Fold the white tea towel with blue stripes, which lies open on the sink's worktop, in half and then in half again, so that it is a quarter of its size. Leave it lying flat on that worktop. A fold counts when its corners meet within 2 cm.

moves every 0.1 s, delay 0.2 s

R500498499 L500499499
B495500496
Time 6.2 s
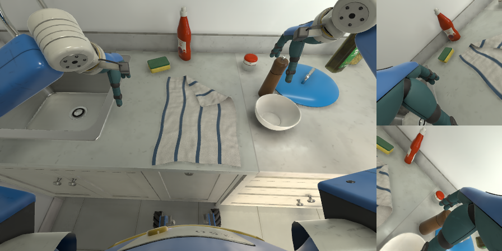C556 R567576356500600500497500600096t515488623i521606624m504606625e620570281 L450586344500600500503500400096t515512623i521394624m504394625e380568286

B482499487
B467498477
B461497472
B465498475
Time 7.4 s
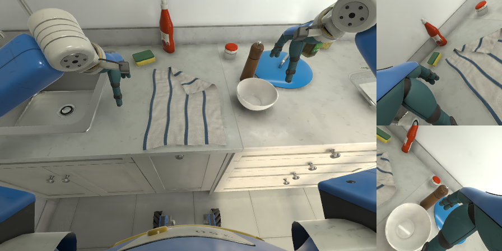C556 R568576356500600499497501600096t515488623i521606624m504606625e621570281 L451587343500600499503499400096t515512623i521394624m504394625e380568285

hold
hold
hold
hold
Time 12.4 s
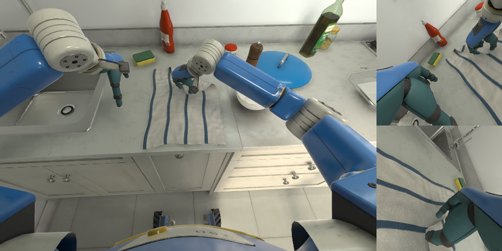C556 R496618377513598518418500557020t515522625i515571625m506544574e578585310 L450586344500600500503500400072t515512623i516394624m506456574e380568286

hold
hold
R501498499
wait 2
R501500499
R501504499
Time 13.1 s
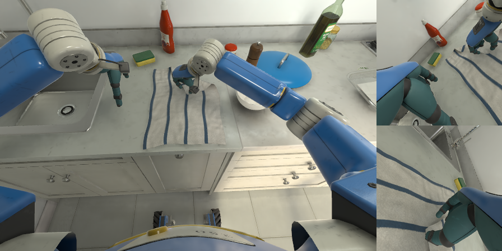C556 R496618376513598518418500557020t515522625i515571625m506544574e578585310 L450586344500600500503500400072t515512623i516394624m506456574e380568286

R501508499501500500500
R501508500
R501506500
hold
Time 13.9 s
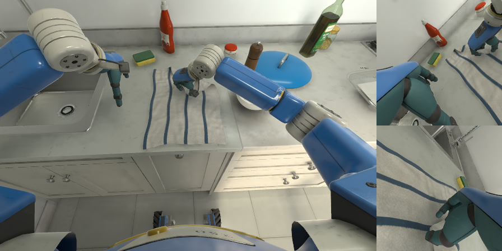C556 R497622377513597518418500557020t515522625i515571625m506544574e578586309 L450586344500600500503500400072t515512623i516394624m506456574e380568286

R501500499
R501500499
hold
hold
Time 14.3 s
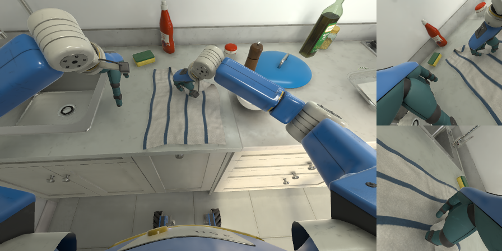C556 R497622377513597518418500557020t515522625i515571625m506544574e578587309 L450586344500600500503500400072t515512623i516394624m506456574e380568286

R500499499
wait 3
R501499499500500501500
hold
R501500499
hold
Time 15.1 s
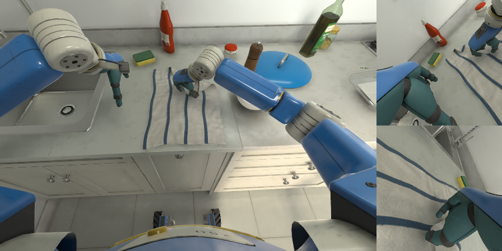C556 R496623377513598518418500557020t515522625i515571625m506544574e578587308 L450586344500600500503500400072t515512623i516394624m506456574e380568286

R501500499
R501500499
hold
R501500499
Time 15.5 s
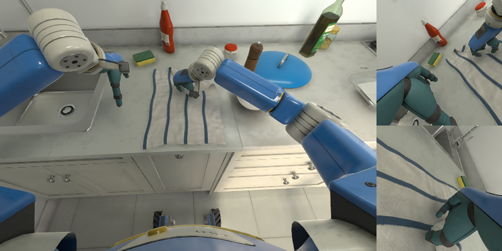C556 R497623377512598518418499557020t515522625i515571625m506544574e578587308 L450586344500600500503500400072t515512623i516394624m506456574e380568286

hold
R500500499
R500500499
R501500499
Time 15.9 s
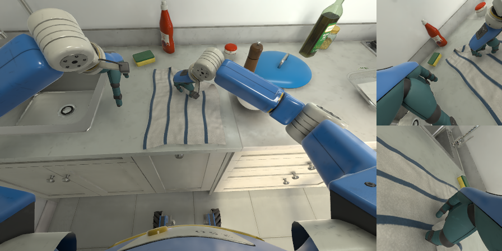C556 R497624377512598518418499557020t515522625i515571625m506544574e578588308 L450586344500600500503500400072t515512623i516394624m506456574e380568286

R501498499
Rt500500499
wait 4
R503499503499500500500
R506499507
R509498512
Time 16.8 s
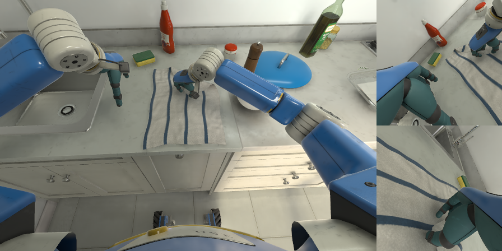C556 R497624377512598518418499557021t515522624i515571625m506544574e578588308 L450586344500600500503500400072t515512623i516394624m506456574e380568286

R510498514
R512498517
R512498517
R511498515
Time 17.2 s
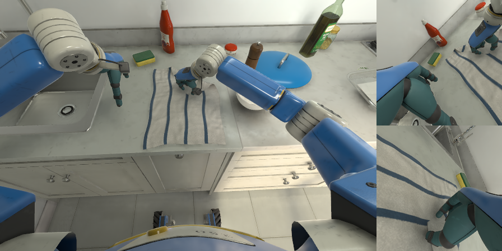C556 R499624381512598517418500557021t515522624i515571625m506544574e578586309 L450586344500600500503500400072t515512623i516394624m506456574e380568286

R509499512
R506499507
hold
hold
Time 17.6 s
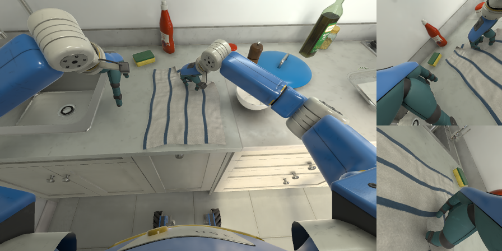C556 R503624387512598517418500557021t515522624i515571625m506544574e578584310 L450586344500600500503500400072t515512623i516394624m506456574e380568286

hold
R504498505 Lt500498501i500502501
R508498511 Lt500488501i500511501
R511498517
R513499519 Lt500488501i500514501
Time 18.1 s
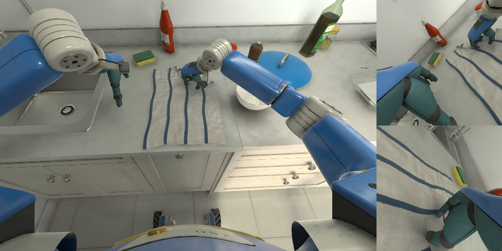C556 R504624389512598517418500557021t515522624i515571625m506544574e578584310 L450586344500600500503500400071t515512623i516395624m506456574e380568286

R514498521 Lt500493499i500513500
R514498521 Lt500494499i500513500
R514498521 Lt500491500i500511500
R514498521 Lt500489500i500512500
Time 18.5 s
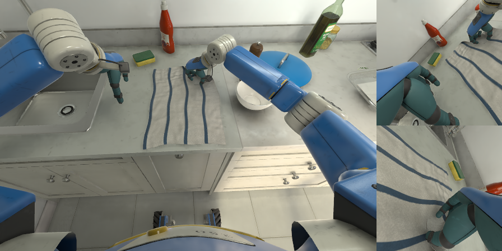C556 R508624395512598517418500557021t515522624i515571625m506544574e576582312 L450586344500600500503500400051t515498625i516409626m506456574e380568285

R515498522 Lt500490500i500505500
R515498521 Lt500491500i500505500
R514498521 Lt500491500i500503500
R514498519 Lt500500499i500505499
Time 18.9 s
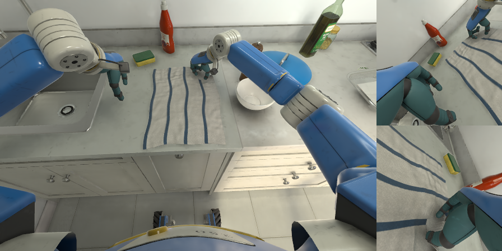C556 R514624405512598517418500557021t515522624i515571625m506544574e572579315 L450586344500600500503500400031t515487625i516426625m506456574e380568286

R513497519501500499500 Lt500497500i499502500
R512497518 Lt500497499i500504499
R511496516 Lt501489499i501508499m500500497
R510495514 Lt500498500i500502500m501500500
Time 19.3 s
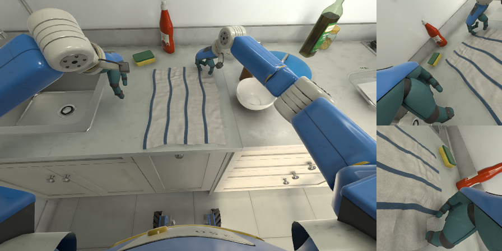C556 R520623413512598517418500557021t515522624i515571625m506544574e567574317 L450586343500600500503500400024t515482624i516429625m506456574e380568285

R509493512 Lt500494499i500505499m500500499
R508492510 L502499500t499503501i499495501m500500502
R507490507500503501500 L507499507
R505488505499506501500 L514501517
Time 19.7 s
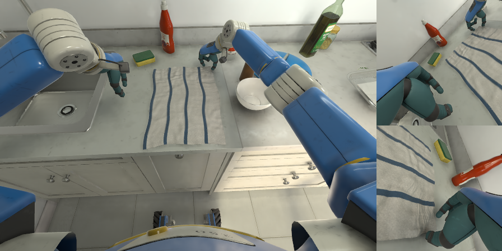C556 R524622420513598517418500557021t515522624i515571625m506544574e559568320 L450586343500600500503500400015t516475624i516433625m507457573e380568285

R503488502499511502500 L518504532
R501491500498515503500 L520508543
R501495497498517504500 L518511551
R500495496498518504500 L516513555
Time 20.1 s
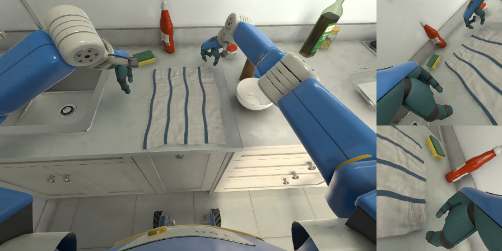C556 R525619423512598516421500561021t515522624i515571625m506544574e556564322 L454587348500600500503500400019t515477625i515429625m506456574e385569291

R499496495498518504500 L511515556
R499495495498519504500 L509517555
R498496495498519504500 L506520555
R498497495498519504500 L505521555
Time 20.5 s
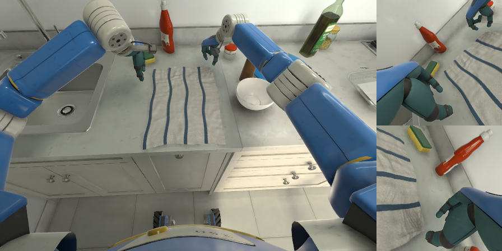C556 R525617422510599510440498580021t515522624i515571625m506544574e561567320 L460593371500600499503499400020t515477625i515429626m506456575e396570300

R498498495498519504500 L504523554
R498498495498519504500e500499500 L503524551
R498498495498518504500 L502524545
R498498495499517504500 L501523539
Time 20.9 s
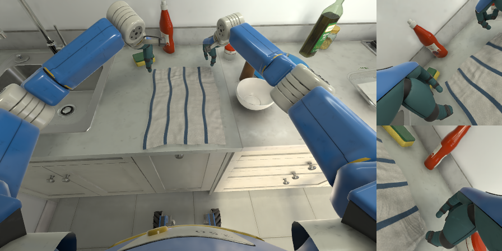C556 R524616421507600506459498591021t515522624i515571625m506544574e564569320 L463600390500600499503499400020t515477625i515429626m506456575e408571308

R498499495498515503500 L500522532
R498500495498513503500 L500520525
R498500496499511502500 L500517518
R499500496499509502500 L499513511
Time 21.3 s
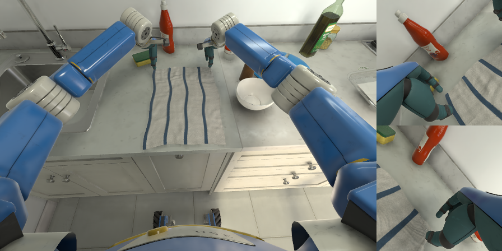C556 R523617419503600502485499599021t515522624i515571625m506544574e564569319 L463611409500600499503499400020t515477625i515429626m506456575e421570313

L499507505
R500498497500502500500
L500499499
hold
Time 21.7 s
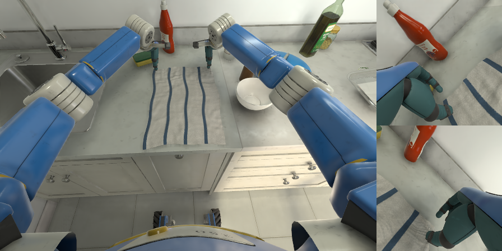C556 R522617418500600500497500600021t515522624i515571625m506544574e563569319 L463617414500600499503499400020t515477625i515429626m506456575e427570314

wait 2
L500498498
R499498498 L500497497
R498498498
L500497498
